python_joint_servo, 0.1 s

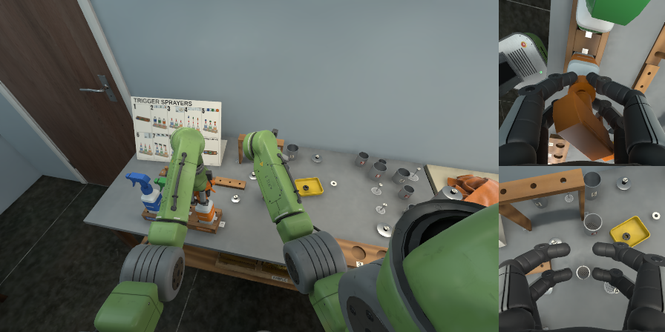R joints 4 -14 81 37 131 91 -77, 620 -326 200, 42 -40 -82, -69 -72 0, 25, tips 18 -21 131, 18 20 131, -18 21 131, -18 -21 131. L joints -26 35 19 56 54 -141 -122, 580 -45 173, 0 0 -100, 92 -39 0, 10, tips 18 13 146, 18 -13 146, -18 -14 145, -18 14 146. Torso joints 781. Base. Head -22 48. Camera 108 -32 827, 62 -25 -74, -37 -93 0
right.servo_j([0.064, -0.245, 1.408, 0.647, 2.280, 1.588, -1.342])
right.gripper.move(0.025)
right.move_thumb(0.018, -0.021, 0.131)
right.move_index(0.018, 0.020, 0.131)
right.move_middle(-0.018, 0.021, 0.131)
right.move_ring(-0.018, -0.021, 0.131)
left.servo_j([-0.454, 0.611, 0.326, 0.972, 0.949, -2.459, -2.137])
left.gripper.move(0.010)
left.move_thumb(0.018, 0.013, 0.146)
left.move_index(0.018, -0.013, 0.146)
left.move_middle(-0.018, -0.014, 0.145)
left.move_ring(-0.018, 0.014, 0.146)
torso.move(0.781)
base.move(0.000, 0.000, 0.000)
head.move(-0.382, 0.835)

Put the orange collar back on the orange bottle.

right.servo_j([0.064, -0.246, 1.409, 0.647, 2.280, 1.588, -1.342])
right.move_index(0.018, 0.020, 0.130)
right.move_ring(-0.018, -0.020, 0.131)
left.servo_j([-0.454, 0.620, 0.303, 0.991, 0.955, -2.469, -2.348])
left.gripper.move(0.000)
left.move_thumb(0.017, 0.007, 0.143)
left.move_index(0.022, 0.000, 0.141)
left.move_middle(-0.014, -0.006, 0.142)
left.move_ring(-0.014, 0.002, 0.141)
